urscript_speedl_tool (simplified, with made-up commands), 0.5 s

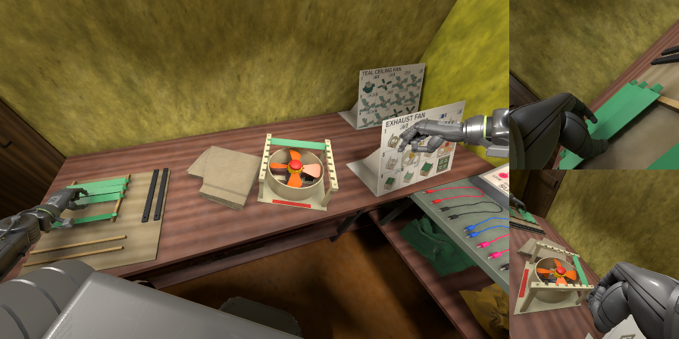R 405 331 364, -27 95 13, -60 -27 75, 0, tips 18 37 68, 15 40 104, 5 36 63, -8 34 56, -18 32 50. L -623 566 349, -7 89 45, 15 45 -88, 18, tips 13 -18 105, 13 -60 105, 6 -37 62, -9 -34 56, -18 -33 50. Base. Head 14 49. Camera 1414, 0 75 66, 100 0 0

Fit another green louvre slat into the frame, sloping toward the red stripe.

right: speedl(in_tool([0.000, 0.000, 0.000, 0.00, 0.00, 0.00]), a=5)
right: rq_move(255)
right: set_thumb([0.000, 0.000, 0.000])
right: set_index([0.000, 0.000, 0.000])
right: set_middle([0.000, 0.000, 0.000])
right: set_ring([0.000, 0.000, 0.000])
right: set_little([0.000, 0.000, 0.000])
left: speedl(in_tool([0.001, 0.000, 0.022, -0.01, 0.00, 0.00]), a=5)
left: rq_move(199)
left: set_thumb([0.000, 0.000, 0.000])
left: set_index([0.000, 0.000, 0.000])
left: set_middle([0.000, 0.000, 0.000])
left: set_ring([0.000, 0.000, 0.000])
left: set_little([0.000, 0.000, 0.000])
set_base([0.000, 0.000, 0.000])
set_head([0.00, 0.00])
